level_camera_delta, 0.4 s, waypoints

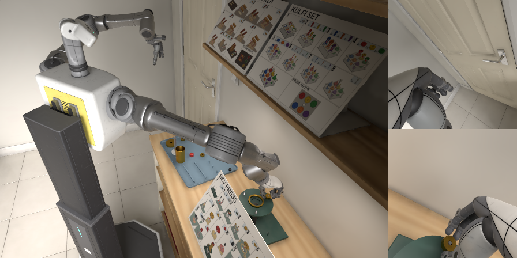R 349 965 806, 0 100 0, 99 0 16, 27, tips 15 29 134, 26 72 135, 7 72 135, -11 44 70. L -206 595 1514, 0 100 0, -16 0 -99, 104, tips 9 10 133, 25 -112 135, 6 -113 135, -11 -113 131. Base. Camera 1083, 0 59 81, 100 -1 0

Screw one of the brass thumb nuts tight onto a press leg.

R500500500500501500491t501505500i499496500m500496500r500500500 L500500500 B500500500
